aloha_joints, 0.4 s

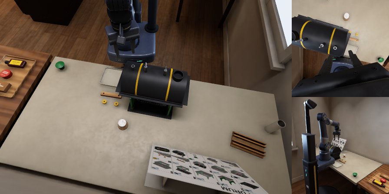R joints -8 -1 102 0 78 -14, 347 42 1121, 0 0 -100, 38 -93 0, 53. Torso joints 521. Base. Camera 821 132 1630, -47 0 -88, -3 100 1
[-0.142, -0.012, 1.780, 0.004, 1.370, -0.248, 0.49, 0.521, 0.000, 0.000, 0.000]

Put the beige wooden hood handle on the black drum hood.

[0.112, 0.045, 1.931, 0.004, 1.167, -0.805, 0.40, 0.521, 0.000, 0.000, 0.000]
